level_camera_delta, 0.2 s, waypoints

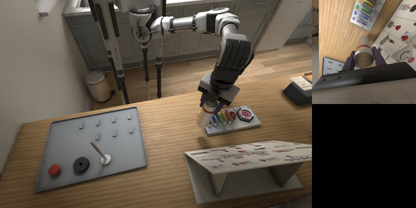R 192 439 330, 0 100 0, 76 0 -65, 48. Base. Camera 1533, -1 78 62, 100 1 0

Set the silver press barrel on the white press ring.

R555496517501482499495
